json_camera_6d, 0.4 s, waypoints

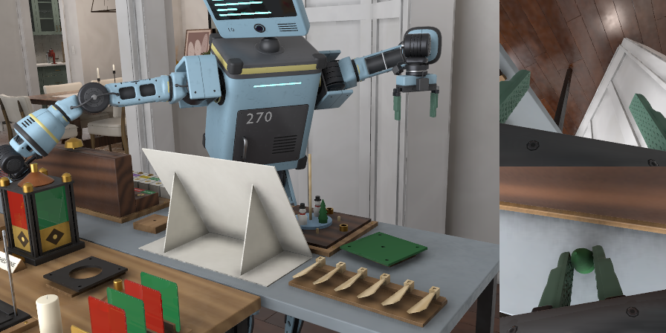R -680 107 1832, 19 62 76, 96 3 -27, 23. L 508 -159 1718, 4 97 24, 97 -10 23, 110. Base. Camera 551, -4 -97 -24
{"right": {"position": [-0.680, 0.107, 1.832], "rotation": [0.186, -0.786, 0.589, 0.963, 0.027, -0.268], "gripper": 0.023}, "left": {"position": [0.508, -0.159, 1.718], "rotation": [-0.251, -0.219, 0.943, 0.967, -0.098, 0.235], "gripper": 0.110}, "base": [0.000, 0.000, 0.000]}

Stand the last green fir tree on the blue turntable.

{"right": {"position": [-0.628, 0.040, 1.782], "rotation": [0.246, -0.781, 0.575, 0.938, 0.042, -0.344], "gripper": 0.000}, "left": {"position": [0.509, -0.159, 1.718], "rotation": [-0.251, -0.218, 0.943, 0.967, -0.098, 0.235], "gripper": 0.110}, "base": [0.000, 0.000, 0.000]}
